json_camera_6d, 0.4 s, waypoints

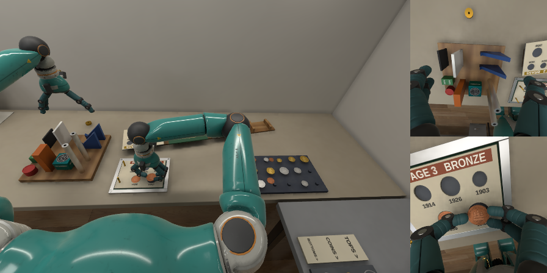R -211 161 731, -4 73 68, 99 11 -6, 29, tips 0 -25 130, 12 21 131, -12 21 131. L -545 -103 738, -6 73 68, 100 0 9, 126, tips 0 88 137, 12 -87 138, -12 -87 138. Base. Camera 651, 6 -73 -68
{"right": {"position": [-0.211, 0.161, 0.731], "rotation": [0.115, -0.673, 0.731, 0.992, 0.109, -0.056], "gripper": 0.029, "thumb": [0.000, -0.025, 0.130], "index": [0.012, 0.021, 0.131], "middle": [-0.012, 0.021, 0.131]}, "left": {"position": [-0.545, -0.103, 0.738], "rotation": [-0.061, -0.684, 0.727, 0.996, 0.003, 0.086], "gripper": 0.126, "thumb": [0.000, 0.088, 0.137], "index": [0.012, -0.087, 0.138], "middle": [-0.012, -0.087, 0.138]}, "base": [0.000, 0.000, 0.000]}

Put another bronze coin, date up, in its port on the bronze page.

{"right": {"position": [-0.212, 0.165, 0.734], "rotation": [0.116, -0.673, 0.731, 0.992, 0.110, -0.056], "gripper": 0.014, "thumb": [0.000, -0.020, 0.127], "index": [0.012, 0.018, 0.129], "middle": [-0.012, 0.017, 0.129]}, "left": {"position": [-0.545, -0.103, 0.737], "rotation": [-0.061, -0.684, 0.727, 0.996, 0.003, 0.086], "gripper": 0.126, "thumb": [0.000, 0.088, 0.137], "index": [0.012, -0.088, 0.138], "middle": [-0.012, -0.087, 0.139]}, "base": [0.000, 0.000, 0.000]}
